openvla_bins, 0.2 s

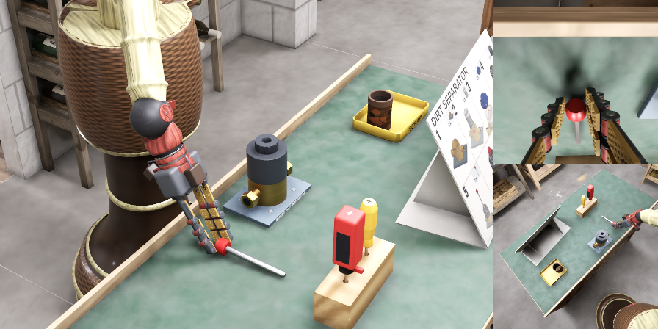R -65 148 1645, 42 86 30, 53 -50 68, 30. Camera 1102, -3 -81 -58

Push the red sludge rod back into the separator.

128 120 122 128 128 128 31
